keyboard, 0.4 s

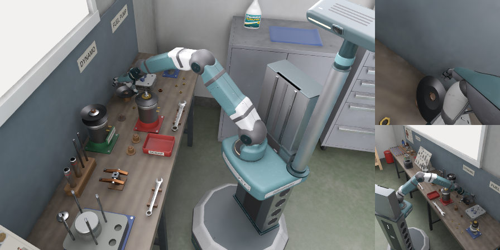R -314 931 1249, -3 99 17, -89 -10 45, 96, tips 15 -27 114, 21 121 115, 4 121 116. Base. Camera 986, 1 68 73, 100 -1 0

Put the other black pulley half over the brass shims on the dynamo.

> f19
